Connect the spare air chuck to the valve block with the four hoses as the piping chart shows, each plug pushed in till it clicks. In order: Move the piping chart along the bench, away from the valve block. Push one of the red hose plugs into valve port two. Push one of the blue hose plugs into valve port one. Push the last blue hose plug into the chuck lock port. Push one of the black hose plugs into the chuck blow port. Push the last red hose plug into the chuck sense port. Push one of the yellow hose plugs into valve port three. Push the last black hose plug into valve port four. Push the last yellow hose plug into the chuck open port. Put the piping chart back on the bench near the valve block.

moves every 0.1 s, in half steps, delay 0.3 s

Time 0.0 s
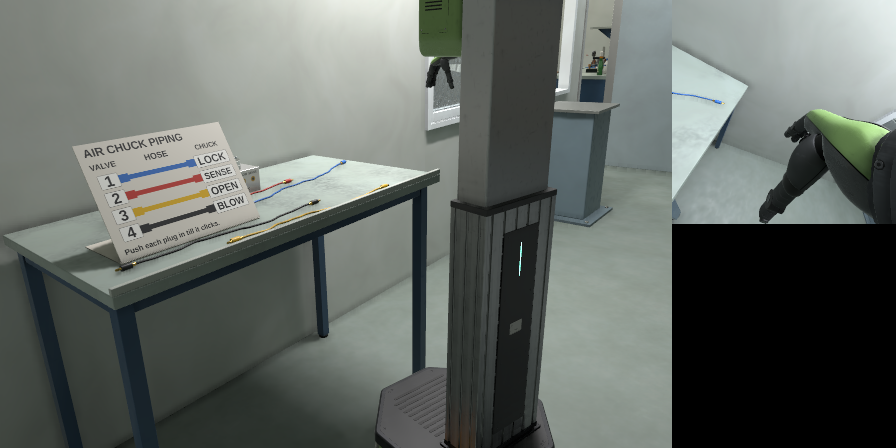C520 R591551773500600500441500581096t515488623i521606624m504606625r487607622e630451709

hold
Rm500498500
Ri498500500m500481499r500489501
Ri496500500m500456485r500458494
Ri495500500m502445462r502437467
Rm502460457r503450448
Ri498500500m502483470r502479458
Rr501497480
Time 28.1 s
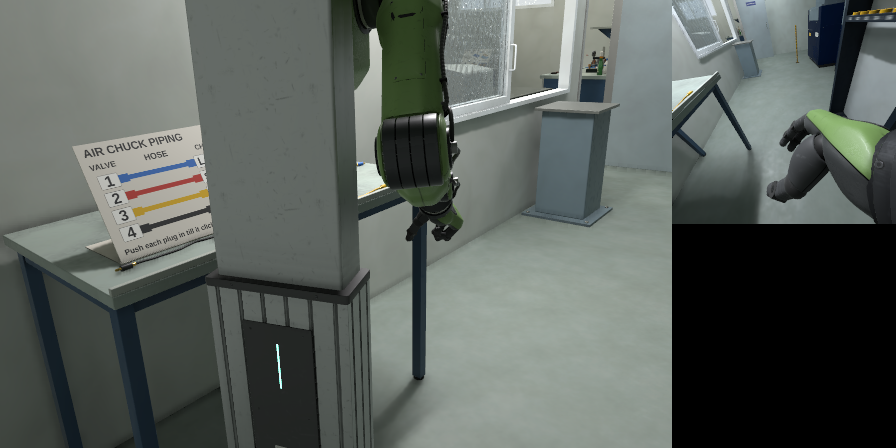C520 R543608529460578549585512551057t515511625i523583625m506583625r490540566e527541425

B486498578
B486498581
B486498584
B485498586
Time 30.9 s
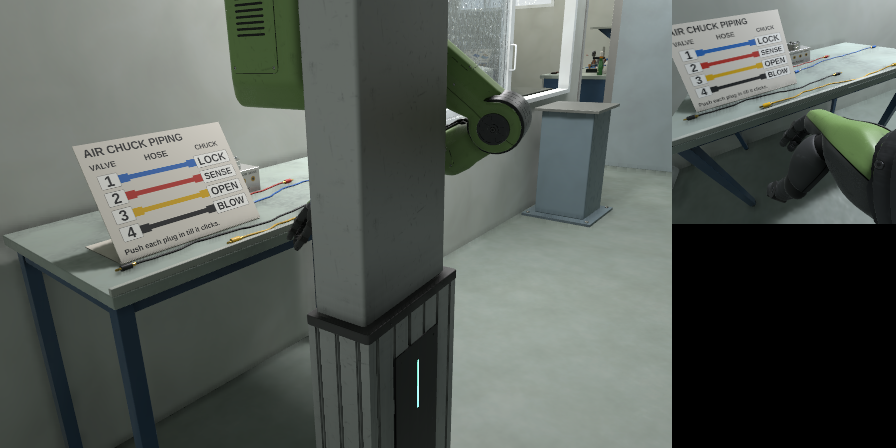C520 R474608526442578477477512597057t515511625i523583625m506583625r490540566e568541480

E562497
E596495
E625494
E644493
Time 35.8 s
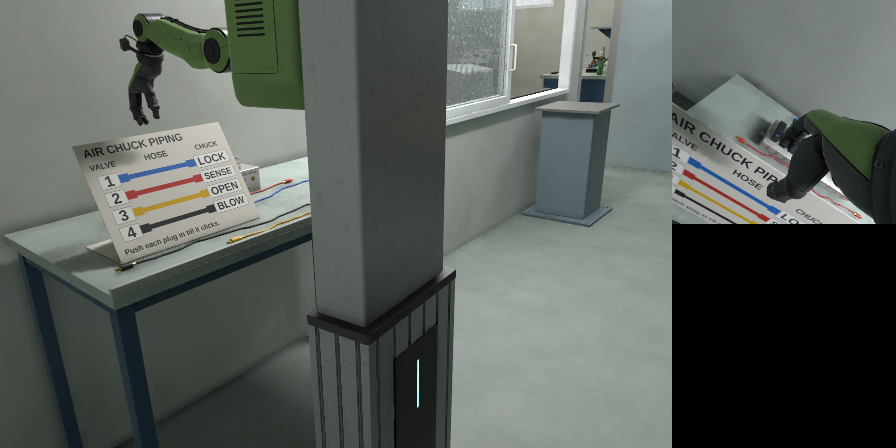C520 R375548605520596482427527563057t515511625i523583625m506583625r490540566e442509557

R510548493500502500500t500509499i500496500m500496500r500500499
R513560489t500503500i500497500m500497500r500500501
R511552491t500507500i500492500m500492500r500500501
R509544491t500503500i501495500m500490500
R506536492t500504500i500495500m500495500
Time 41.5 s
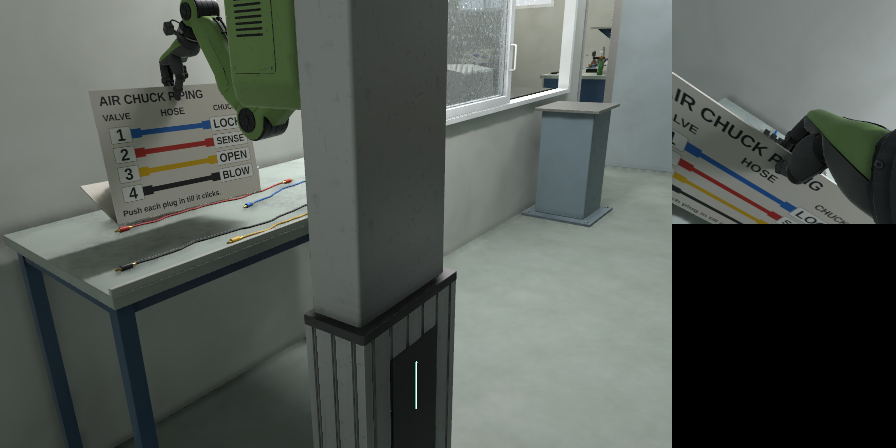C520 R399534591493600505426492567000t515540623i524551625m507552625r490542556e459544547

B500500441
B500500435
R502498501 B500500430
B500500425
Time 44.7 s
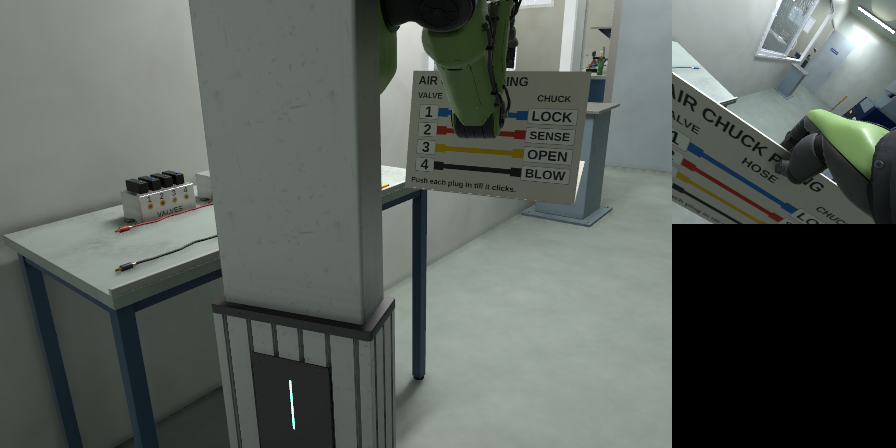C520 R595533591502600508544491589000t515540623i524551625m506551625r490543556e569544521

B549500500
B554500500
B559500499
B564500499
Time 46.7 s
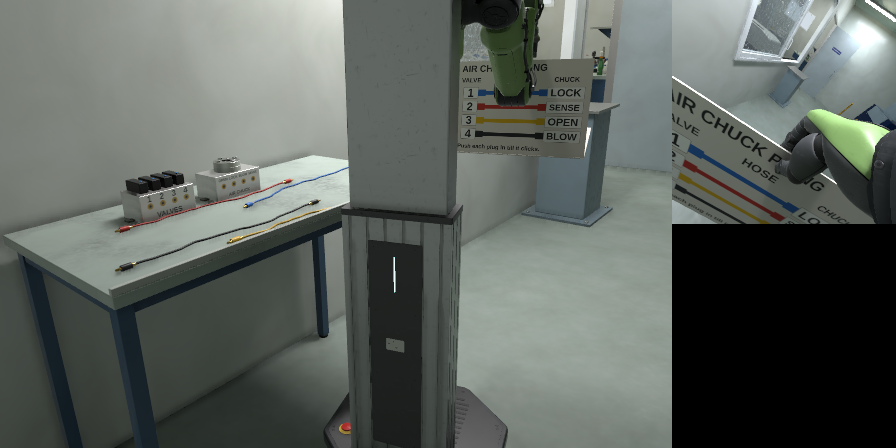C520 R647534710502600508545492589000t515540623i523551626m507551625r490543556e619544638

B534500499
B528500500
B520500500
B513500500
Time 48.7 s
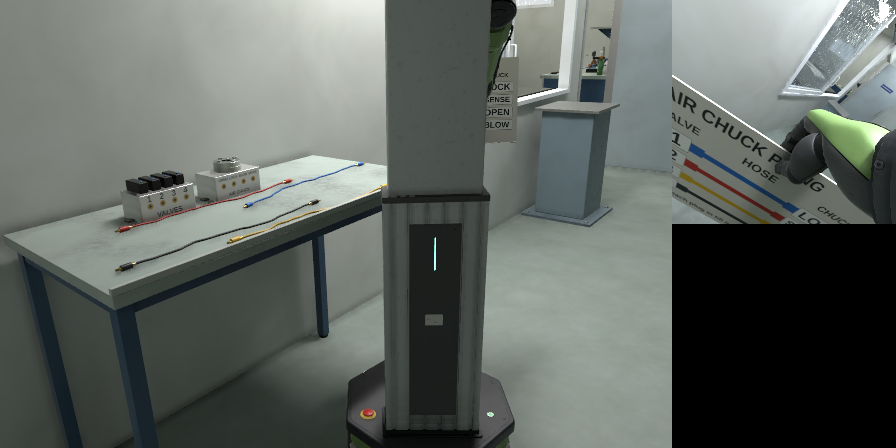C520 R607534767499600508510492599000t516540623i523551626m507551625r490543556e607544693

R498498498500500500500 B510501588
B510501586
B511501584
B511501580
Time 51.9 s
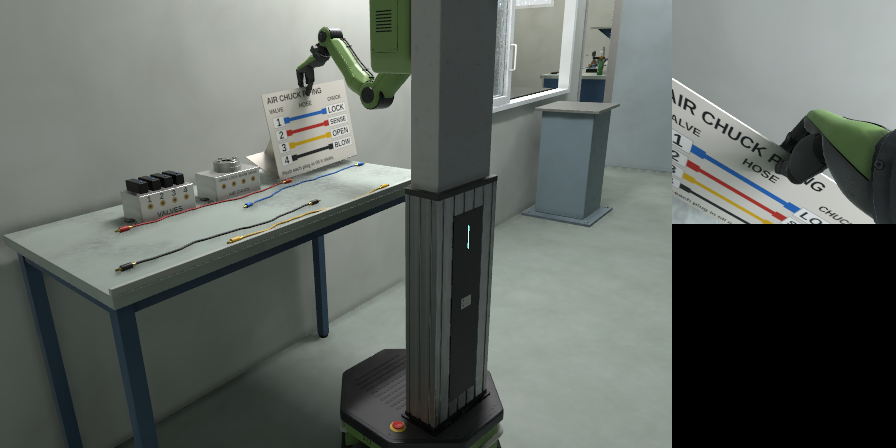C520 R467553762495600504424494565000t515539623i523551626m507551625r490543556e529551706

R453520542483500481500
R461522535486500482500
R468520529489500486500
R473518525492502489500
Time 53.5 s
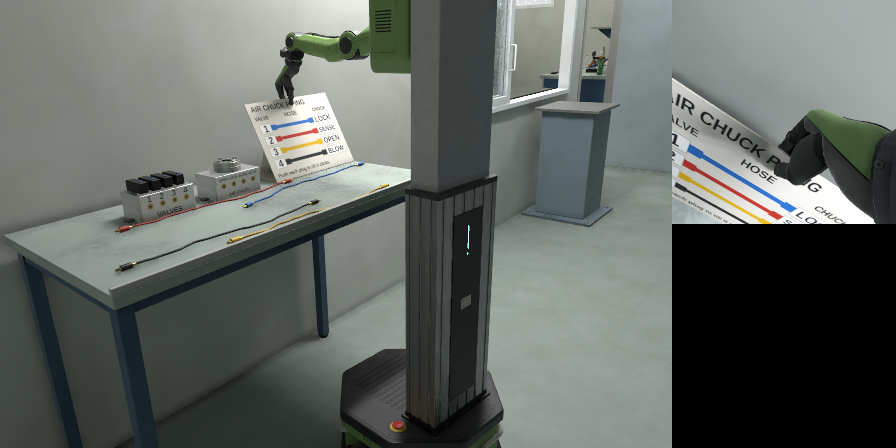C520 R449561777520596482426526562001t515537624i523553626m508553626r490543556e513512724

R493462506t500479501i500520500m500523500r500499505
Rt500486501i500515500m499516500r500499505
Rr500499505
Rr500498504
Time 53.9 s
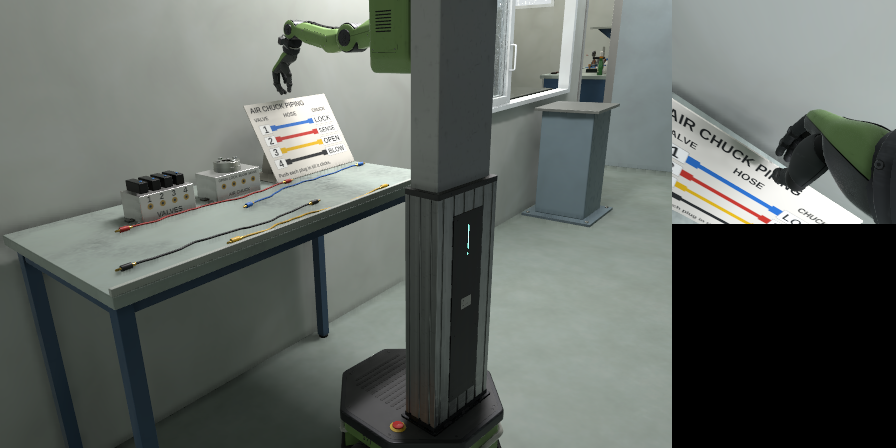C520 R447550779517597485426523563017t515530624i524563625m507562625r490542558e512506725

hold
hold
Rt500499500i500502501m500499500
Rt500493501i498509502m499490497
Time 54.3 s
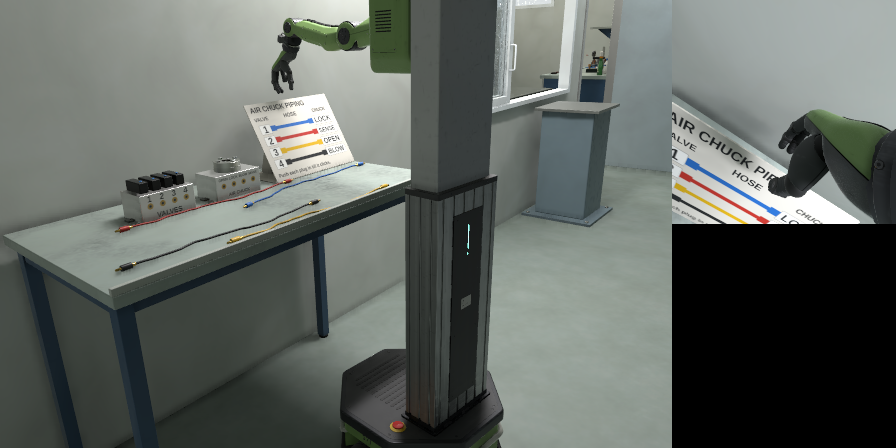C520 R446549780517597486426522563047t515516625i524577625m506578625r490541565e511505725

Rt500483501i495518501m499472479
Rt500477499i493522498m499470463
Rt500480497i494518496m500479461
Rm501493473
Ri498504499m501498487
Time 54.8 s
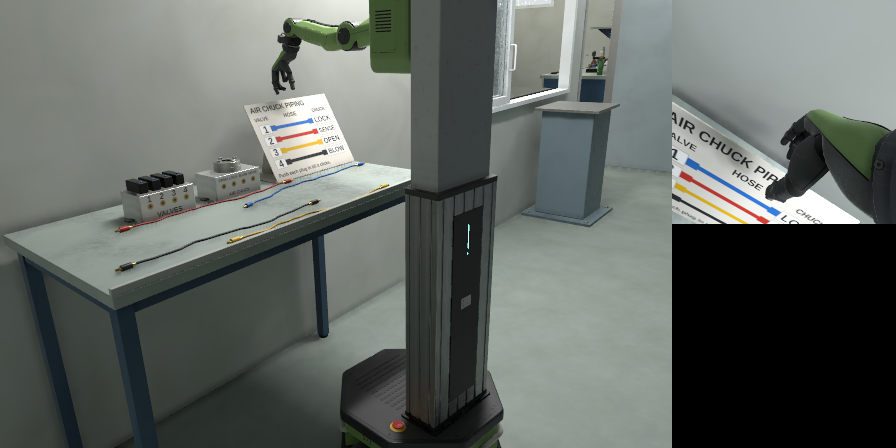C520 R446549780517597486426522563055t515504626i520592627m506557611r490540566e511505725

Rm501499494
Rt500499500m500500497
hold
hold
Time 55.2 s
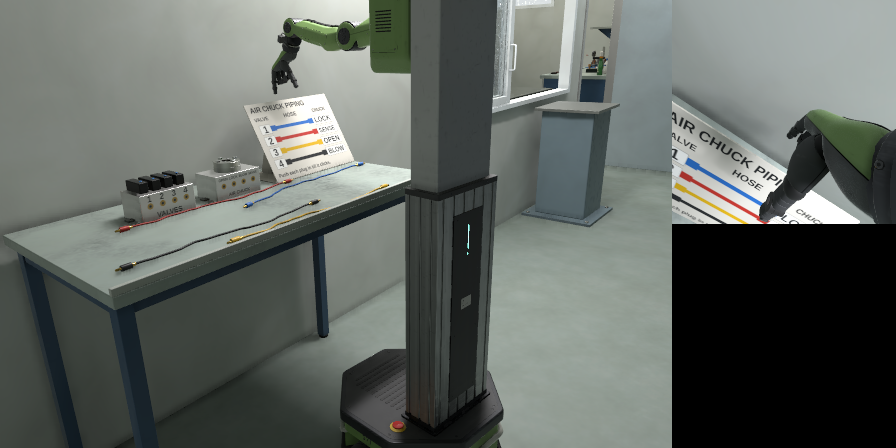C520 R446549780517597486426522563071t515489623i516606623m506544576r490540566e511505725

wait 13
R514508489495506497500t500505501i500495501
R530516479490512498500t500514502i500485502
R544526468487518498500t500515500i500484498
R551528462490520502500t500512496i500487493
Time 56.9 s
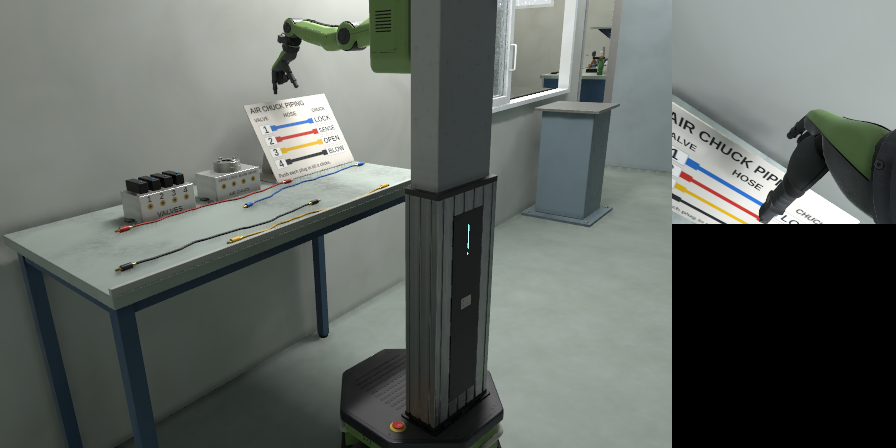C520 R446549780517597486426522563072t515488623i515606624m506544574r490540566e511505725

R557530459493524506500t500510490i501487483
R561532456496528509500t501512484i501489486
R568536450497530512500t501510486i501491491
R573540444498532514500t500508491i500497497
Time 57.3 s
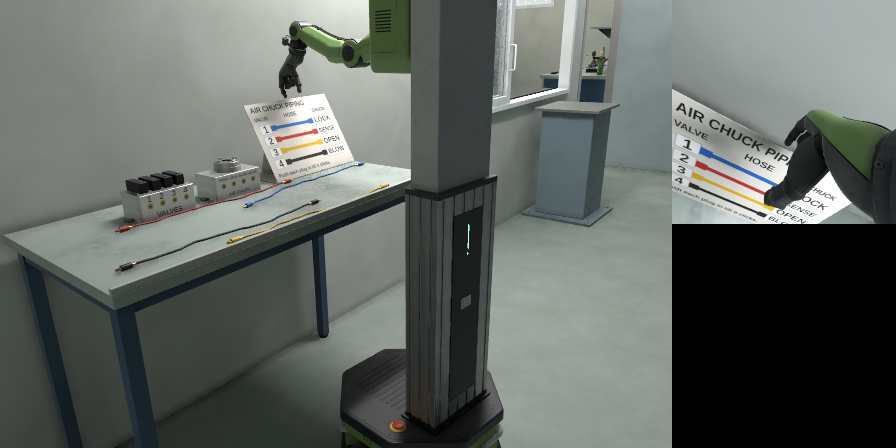C520 R454553774515596477433527569046t515504623i515587622m506544574r490540566e516521722

R578540442499534515500t500503497i500497499
R581542441499534517500i500499500
R583544437500534518500t500505499i500495499m500500499r500501499
R584548436500532518500t500502500i500499500m500499500r500500501
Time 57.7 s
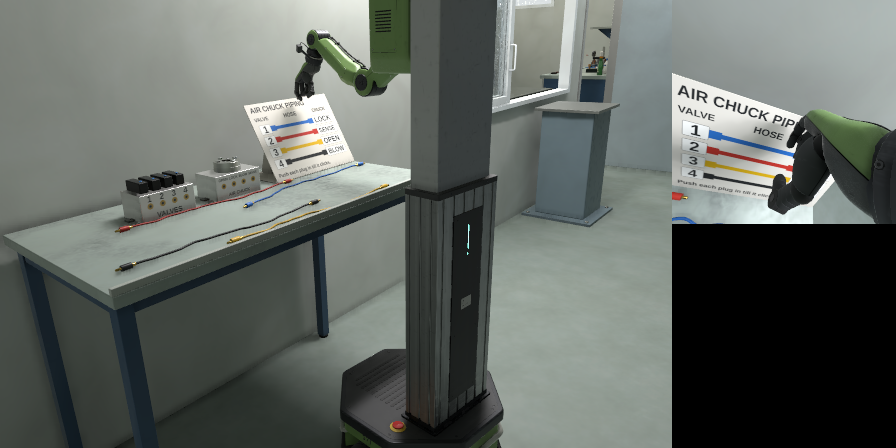C520 R467560764501596474446523581027t516517607i517575608m506544574r490540566e526544713

R586550439501532516500t500504499i500496499m500500499r500500499
R586552441501530516500t501499501i500502501m500500501r500500501
R586556445502528514500t500499500
R586560450502526514500
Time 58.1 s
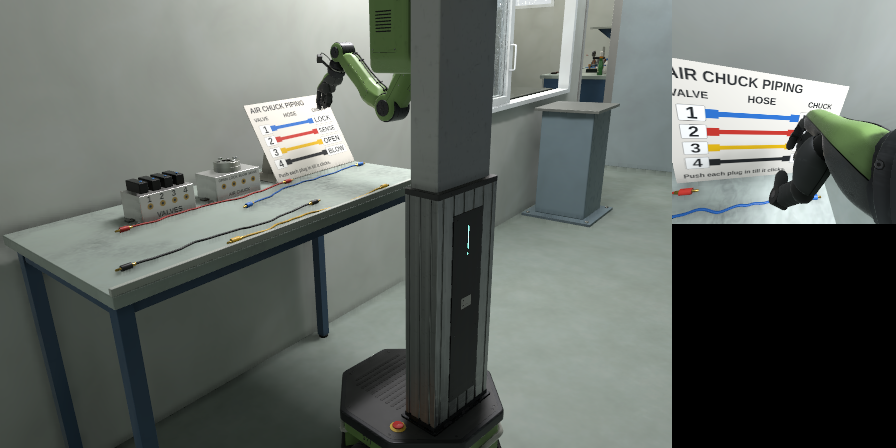C520 R484569751482595476465517592021t516521606i517571607m506544574r490540565e543562698

R584564453503524512500
R583566455501524512500
R583566455501522512500
R584566458499520511500
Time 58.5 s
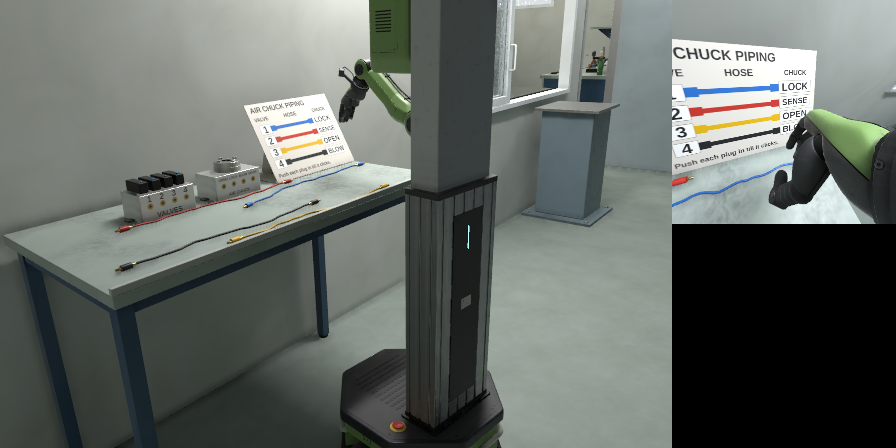C520 R499578742469593482481512597022t517521606i517573608m506544574r490540566e566572681

R584566458498518510500
R581564459496518509500
R570554465494514508500
R555542473495510506500
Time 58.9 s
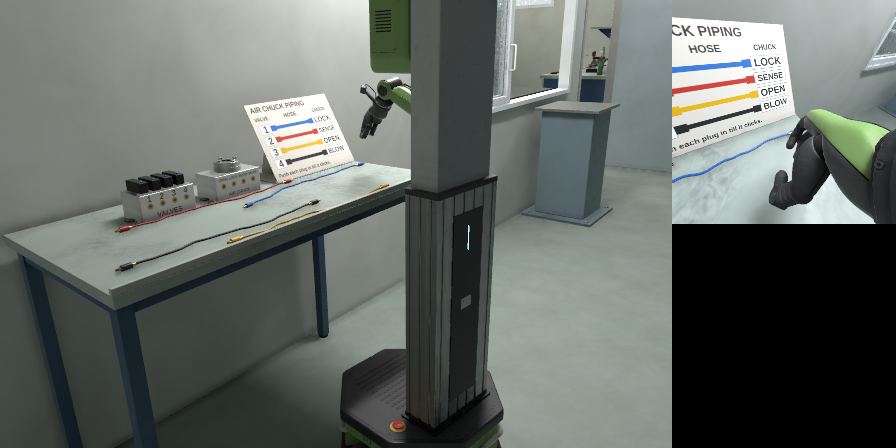C520 R518593732457590489497510599023t516521606i517573608m506544575r490540566e593571665

R531524486496506503500
hold
hold
hold
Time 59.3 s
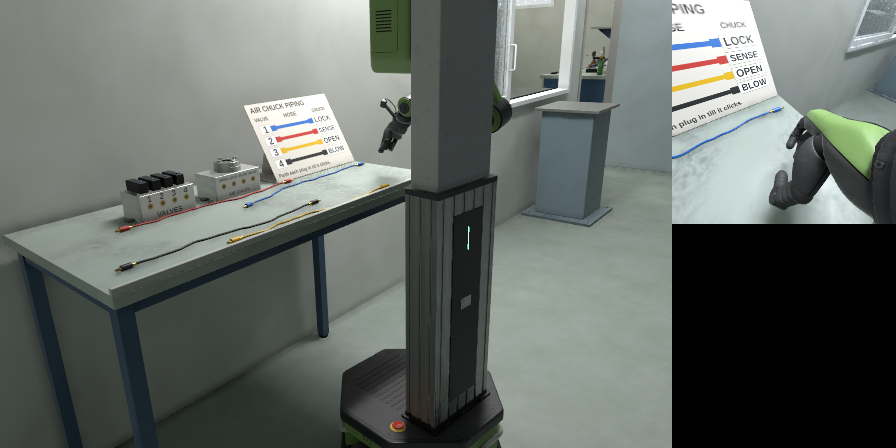C520 R532604724451587491507514599023t516521606i517573608m506544575r490540566e613563658

hold
hold
B500500502
B499500506
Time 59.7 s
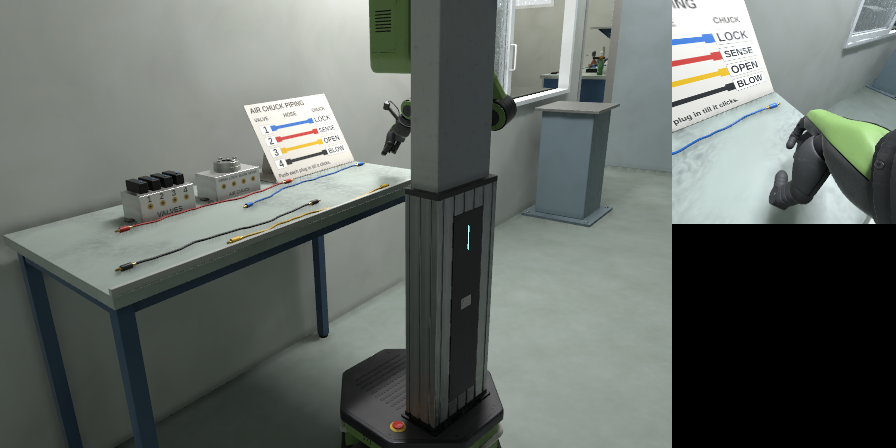C520 R533606724451587491508515599023t516521606i517573608m506544575r490540566e614562657

B498500512
B497500519
R501500498 B496500526
B495500532
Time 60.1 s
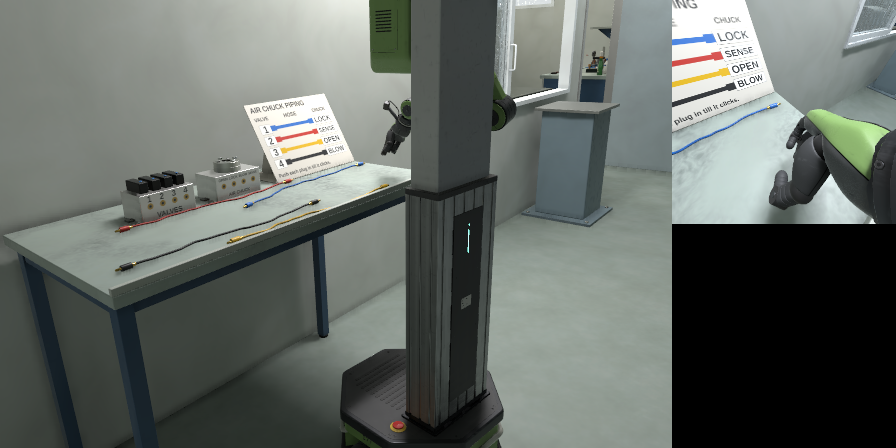C520 R533606724451587491507515599023t516521606i517573608m506544575r490540566e614562658

R498500499 B495500538
B494500544
B493500550
B492500555
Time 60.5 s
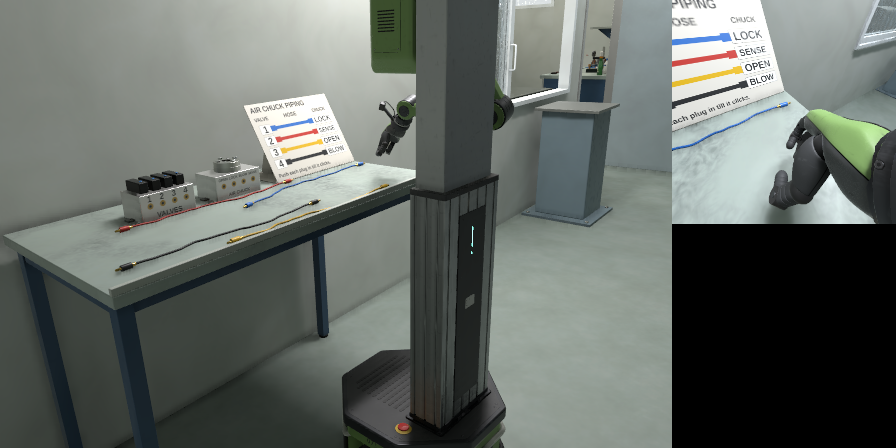C520 R527606721452587487500515599023t516521606i517573608m506544575r490540566e613562661

B491499560
B490499565
R498500499 B490499570
B489499573
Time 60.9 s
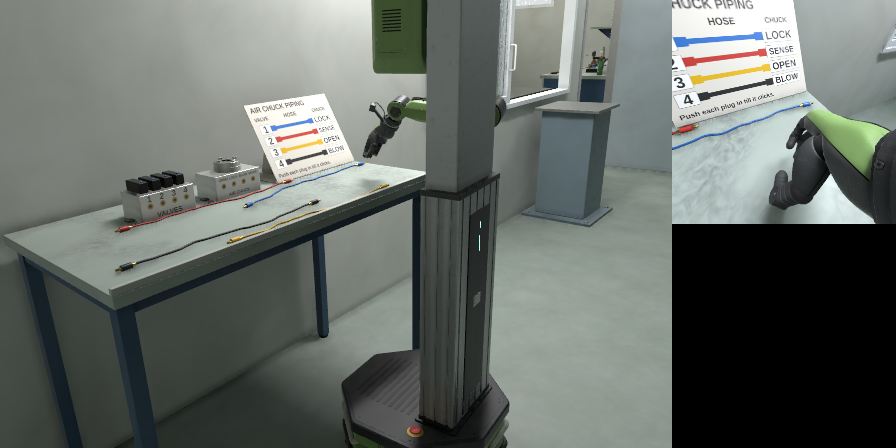C520 R516606714454587480487515598023t516521606i517573608m506544575r490540566e609562666

B489499577
B488499580
B488499583
B487499585
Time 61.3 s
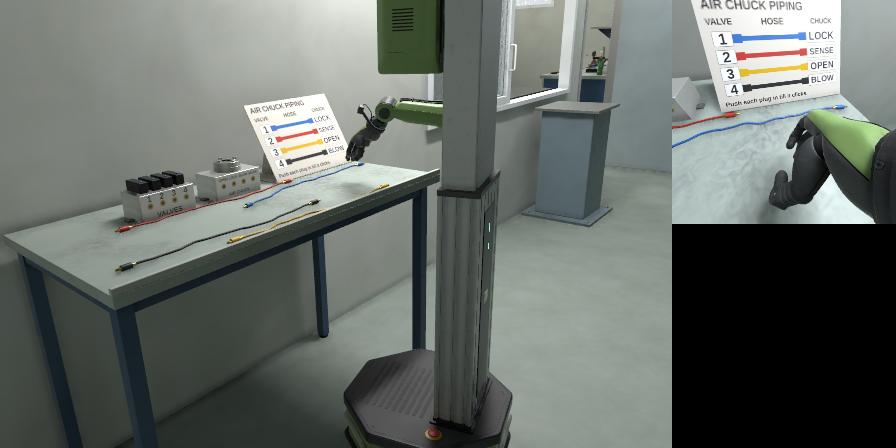C520 R503606702459587472468515593023t516521606i517573608m506544575r490540566e603563673

B487499588
B487499589
B487499590
B487499590
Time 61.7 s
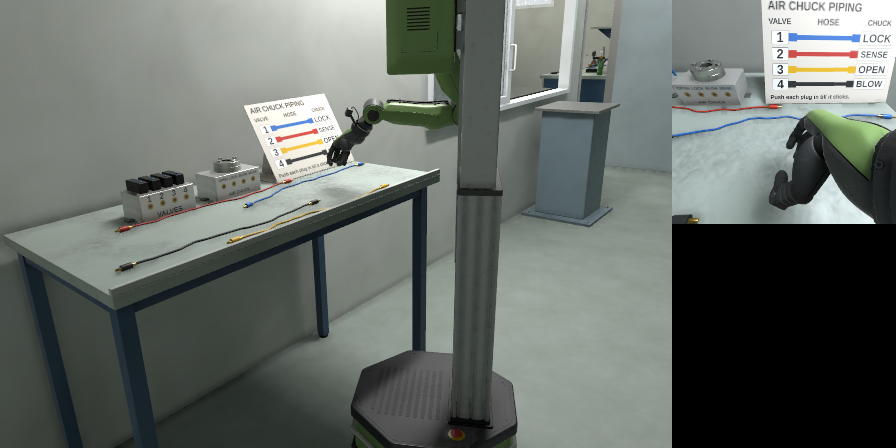C520 R490606685466587463447515583023t516521606i517573608m506544575r490540566e595563681

B487499590
B487499590
B487499589
B487499587
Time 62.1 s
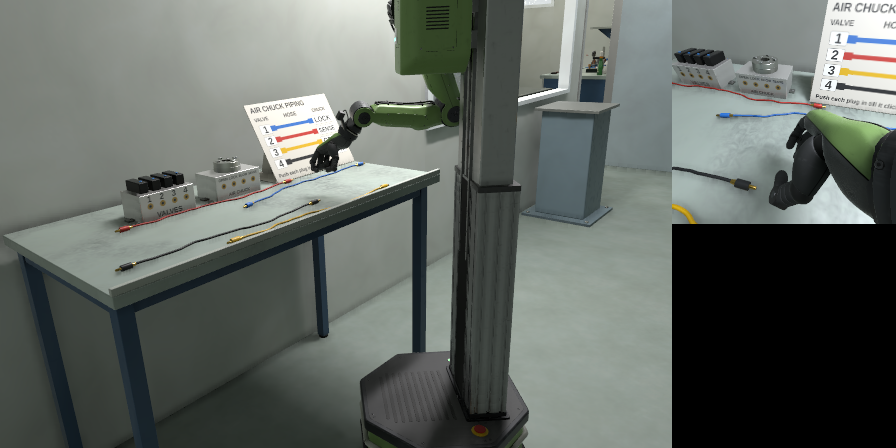C520 R482606663477587456427515567023t516521606i517573608m506544575r490540566e584563686

B487499585
B488499583
B488499580
B489499576
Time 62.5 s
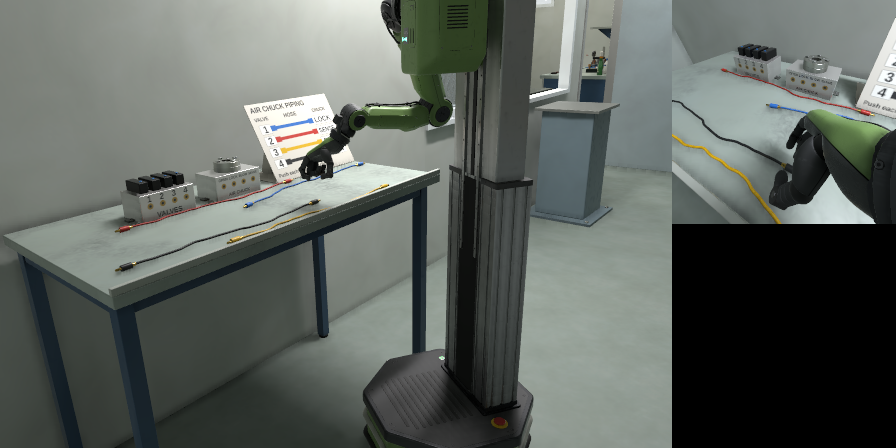C520 R479606640489587451413515547023t516521606i517573608m506544575r490540566e572563688

B489499572
B490499568
B491499563
B492499559
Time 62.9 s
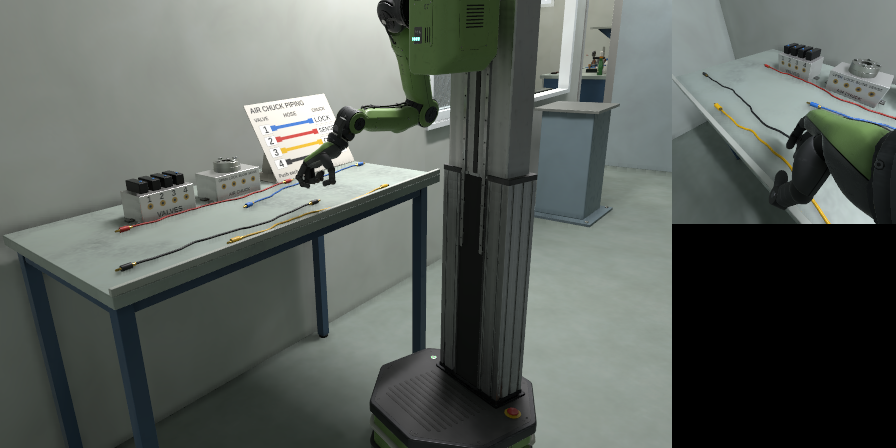C520 R481606620500587450404515525023t516521606i517573608m506544575r490540566e561563687

R500500500 B492499554
B493499548
B494499542
B495499536
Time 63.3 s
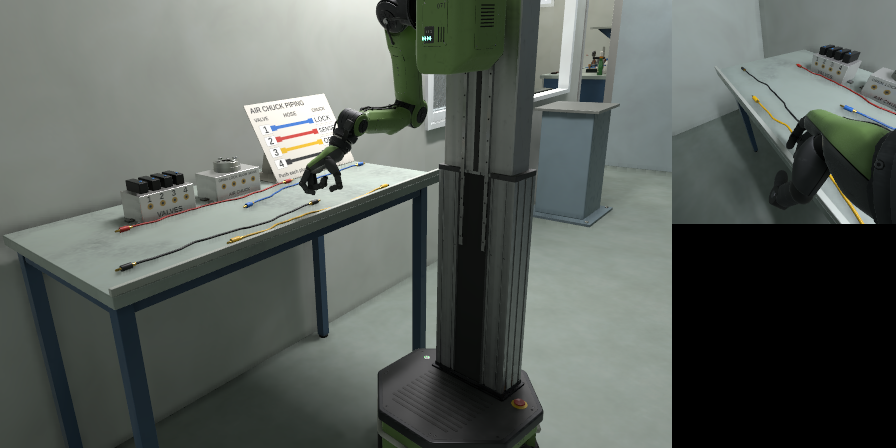C520 R486606605509587451402515509023t516521606i517573608m506544575r490540566e553563685

R500500500 B495499530
B496499523
B497500517
R500500503 B499500510
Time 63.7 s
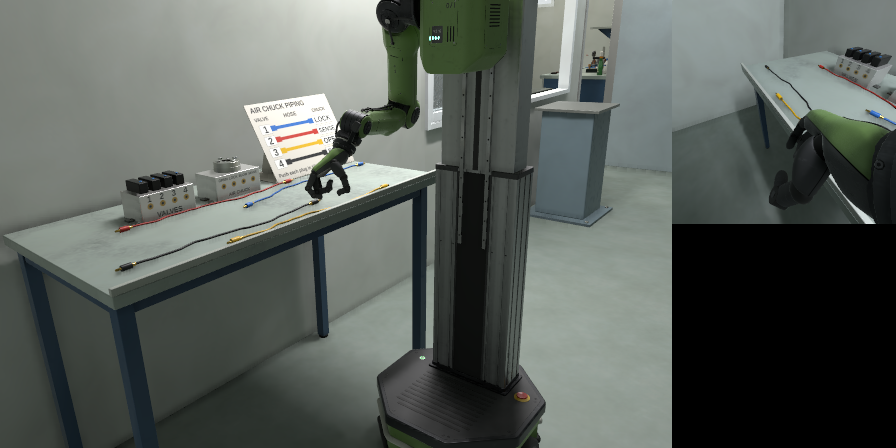C520 R492606594516587452401515495023t516521606i517573608m506544575r490540566e547562682

B501500505
B506500503
B514500505
B524500509
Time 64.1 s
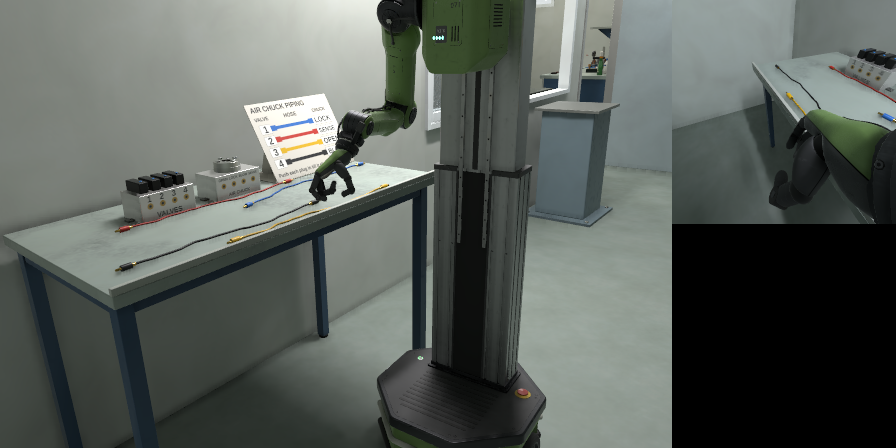C520 R495606590518587453402515490023t516521606i517573608m506544575r490540566e545562682

B534500514
B543500518
B550501520
B557501523
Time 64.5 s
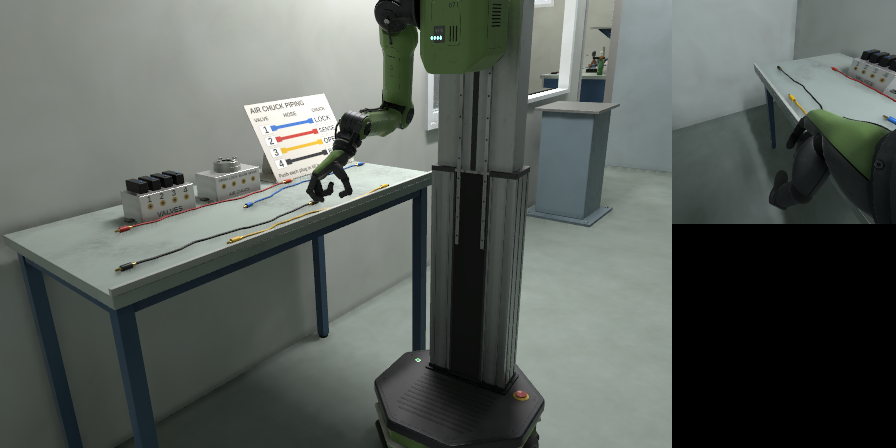C520 R492605586518586453402515489023t516521606i517573608m506544575r490540566e541562677

R500500497 B563501524
B568502524
B571502526
B573502526
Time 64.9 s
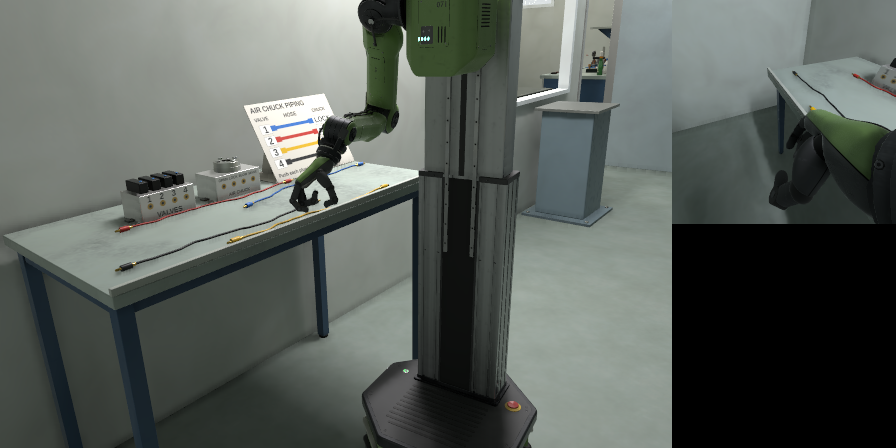C520 R482606565521587454402515484023t516521606i517573608m506544575r490540566e527562659

B574502525
B573502525
B570502524
B566502523
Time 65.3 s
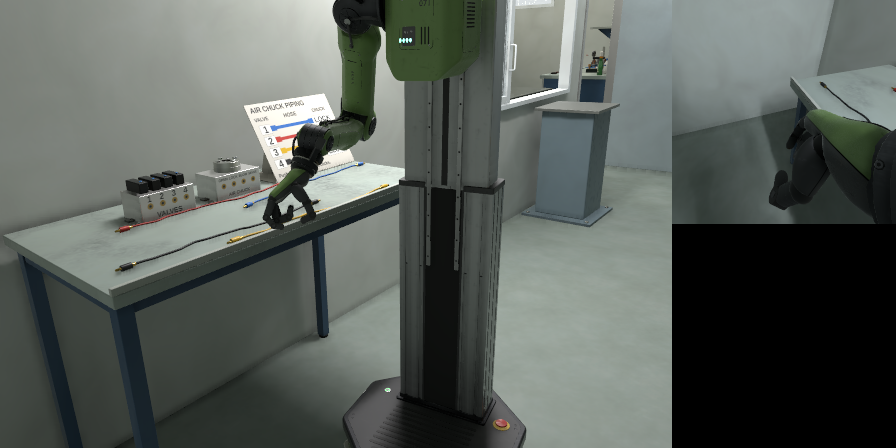C520 R470606534524587456404515477023t516521606i517573608m506544575r490540566e509562631

B561502520
B555501517
B548501514
B540501513
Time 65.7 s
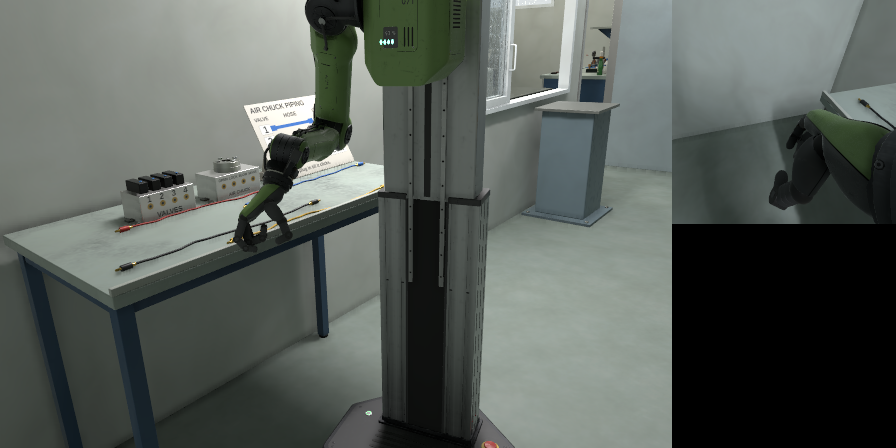C520 R461606502527587458406515471023t516521606i517573608m506544575r490540566e492562602

B531501510
B521501506
B511501502
hold
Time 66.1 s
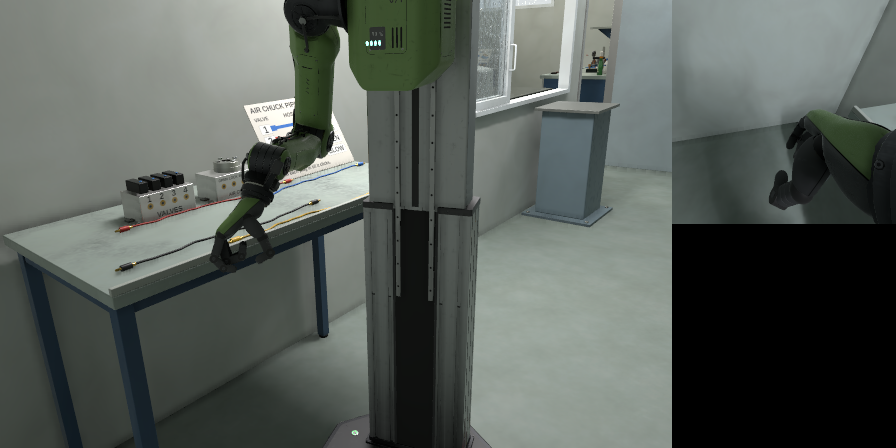C520 R455606479529587459407515466023t516521606i517573608m506544575r490540566e482562581

hold
hold
hold
hold
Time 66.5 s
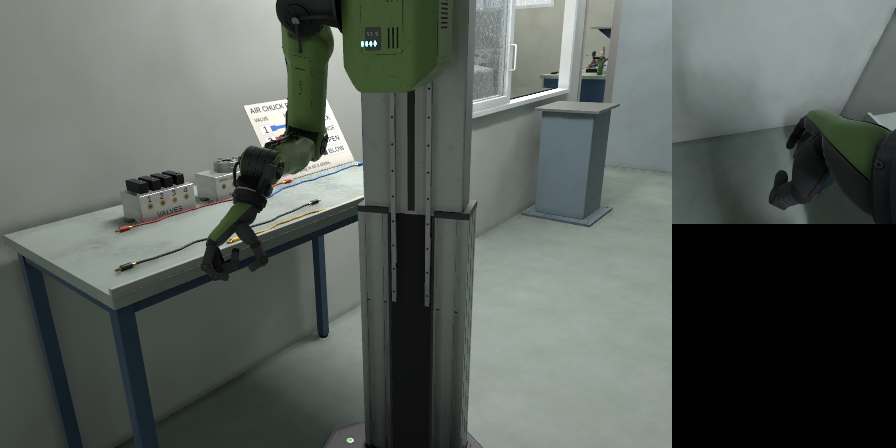C520 R454606473529587460408515465023t516521606i517573608m506544575r490540566e479562575

hold
hold
B500500500
E492500
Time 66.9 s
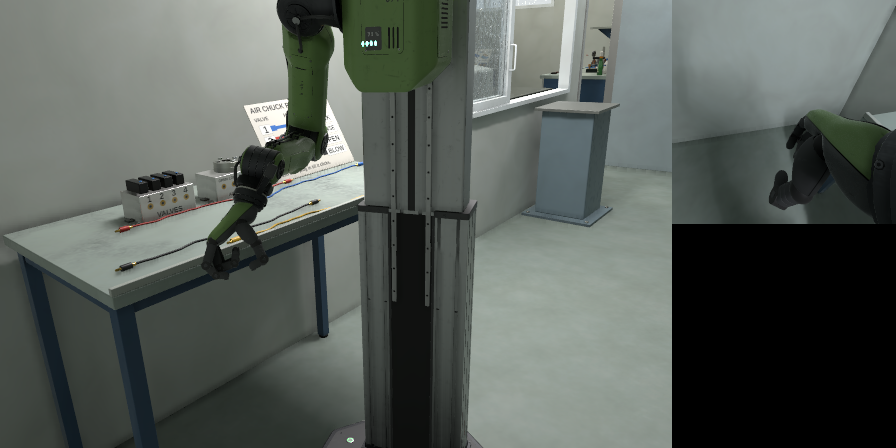C520 R454606474529587459407515465023t516521606i517573608m506544575r490540566e479562575

E470499
E439499
E404499
E375499
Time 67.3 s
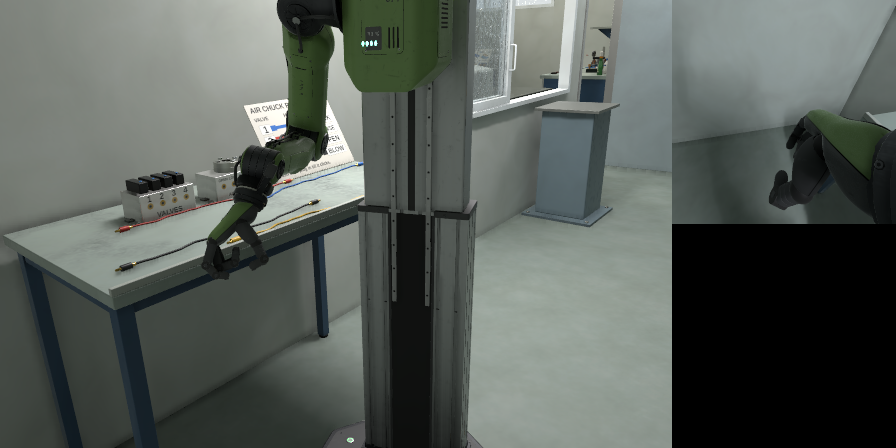C520 R454606474529587459408515465023t516521606i517573608m506544575r490540566e479562575

E355498
E348498
E353498
E369499
